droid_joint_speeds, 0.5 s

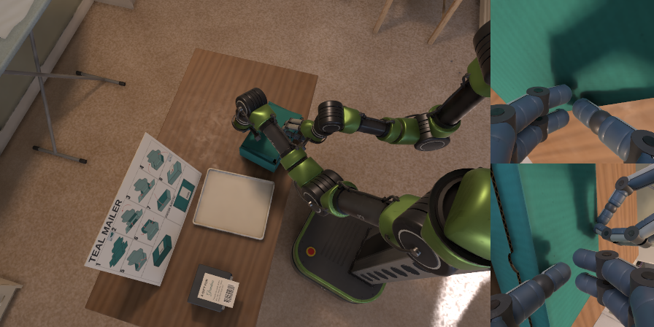R joints -30 -8 120 -4 -105 28, 474 -58 133, 74 1 -67, 67 1 74, 2, tips 0 -10 145, 12 9 146, -12 9 146. L joints -23 26 74 -11 -90 -97, 594 -43 96, -11 -47 -87, 49 74 -46, 1, tips 0 9 145, 12 -9 147, -12 -9 147. Torso joints 698. Base. Camera 307 486 1197, 20 -31 -93, -86 -52 -1

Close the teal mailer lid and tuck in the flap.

[-0.01, -0.04, -0.13, 0.00, 0.18, 0.02, 0.98, 0.000, -0.007, 0.001, 0.000, 0.003, 0.004, 0.000, 0.004, 0.004, 0.11, -0.02, 0.26, 0.02, -0.21, -0.06, 0.87, 0.000, 0.000, 0.000, 0.000, 0.000, 0.000, 0.000, 0.000, 0.000, 0.000, 0.000, 0.000, 0.000]
